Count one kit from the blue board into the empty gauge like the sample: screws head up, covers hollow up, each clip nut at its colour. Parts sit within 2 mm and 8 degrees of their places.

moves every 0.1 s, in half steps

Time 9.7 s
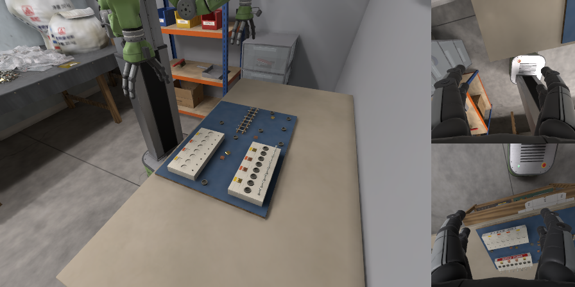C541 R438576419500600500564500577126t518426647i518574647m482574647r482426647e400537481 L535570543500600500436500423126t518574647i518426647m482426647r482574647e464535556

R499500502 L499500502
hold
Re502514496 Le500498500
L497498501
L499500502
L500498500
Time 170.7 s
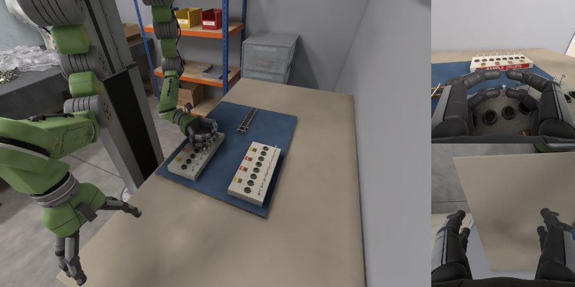C541 R438608300516598492544500590126t518426647i518574647m482574647r482426647e408575374 L494614390575510435435500424007t518512631i518488631m482488631r482512631e442590506

L484472519501500503500
L499466524508498511500
L522468527517496520500
L541480530524494532500
L551494533530494542500
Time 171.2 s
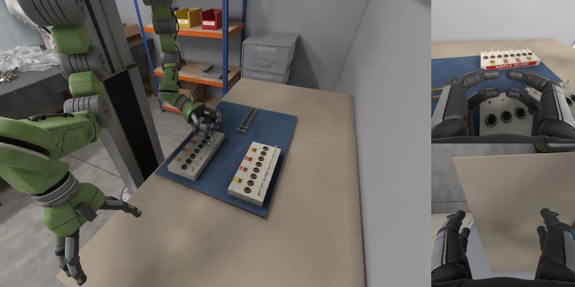C541 R438608300516598492544500590126t518426647i518574647m482574647r482426647e408575374 L499609397573533441437499422008t518512631i518488631m482488631r482512631e441586511

L554504534534494547500
L554508534534494549500
L554510534534494549500
L554514534534494549500
L554514534533494550500
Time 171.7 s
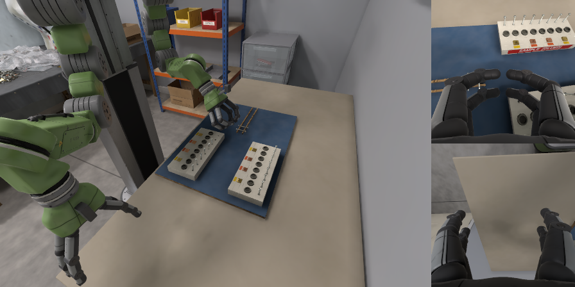C541 R438608300516598492544500590126t518426647i518574647m482574647r482426647e408575374 L513613407550577462443496418008t518512631i518488631m482488631r482512631e440580497

L555514537532494552500
L554516539532494552500
L552518538530494551500
L545520534526494547500
L538522531524494541500
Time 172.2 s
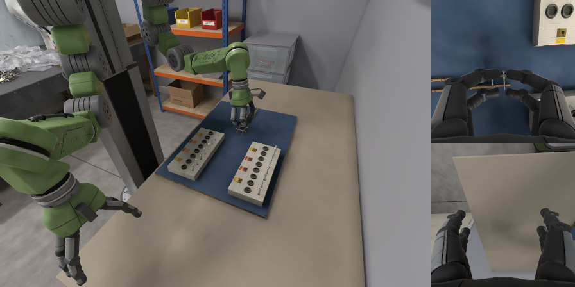C541 R438608300516598492544500590126t518426647i518574647m482574647r482426647e408575374 L525618416514598484449493414008t518512631i518488631m482488631r482512631e460571477

L528524523518496531500
L518524518511498522500
L505516512506498510500
L502504505
L498500504500500500500
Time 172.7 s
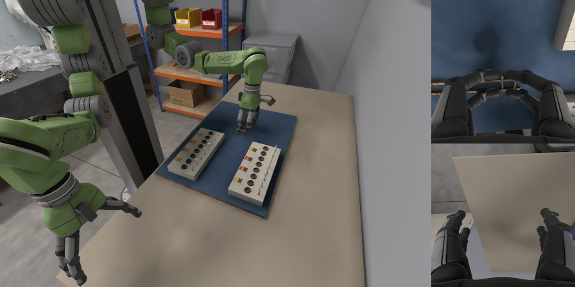C541 R438608300516598492544500590126t518426647i518574647m482574647r482426647e408575374 L529623420497600494453493412008t518512631i518488631m482488631r482512631e470567471

hold
hold
hold
hold
L501508503500494500500
L501518503500490500500
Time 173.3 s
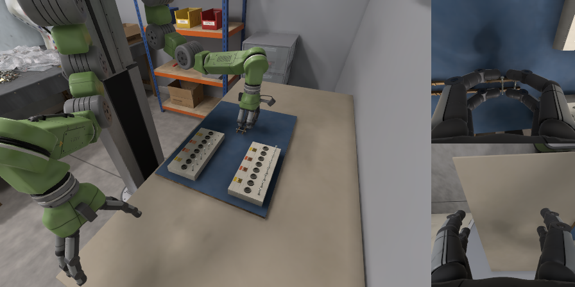C541 R438608300516598492544500590126t518426647i518574647m482574647r482426647e408575374 L529624420497600494454493411008t518512631i518488631m482488631r482512631e471567471

L501520503
L499516502
hold
hold
hold
